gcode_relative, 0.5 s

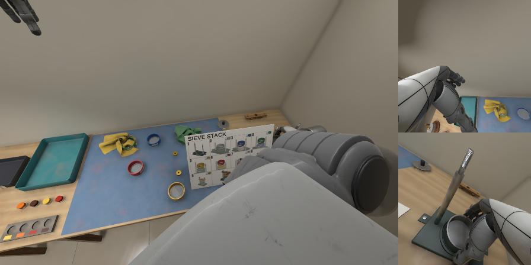R 152 -770 35, 5 7 -100, 80 -59 0, 88, tips 10 -1 133, 25 103 135, 7 103 135, -11 104 131. L 692 -61 670, 0 0 -100, -100 0 0, 104, tips 9 10 133, 25 -112 135, 6 -113 135, -11 -113 131. Base. Head -43 52. Camera 108 -56 783, 45 -43 -79, -69 -73 0

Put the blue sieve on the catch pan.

T1 G91 G1 X5.8 Y6.1 Z39.0 A0.1 B-0.1 C1.8 S89.4
T1 M100 (index) 0.1 1.1 0.0
T1 M100 (ring) -0.1 1.1 0.0
